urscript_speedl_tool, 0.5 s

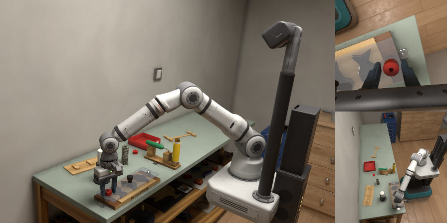R -193 709 1105, 1 100 0, -77 1 -64, 40. Base. Camera 1564, 2 29 96, 100 -8 0

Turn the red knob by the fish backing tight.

speedl(in_tool([0.000, 0.000, 0.001, 0.00, 0.00, -2.19]), a=5)
rq_move(163)
set_base([0.000, 0.000, 0.000])
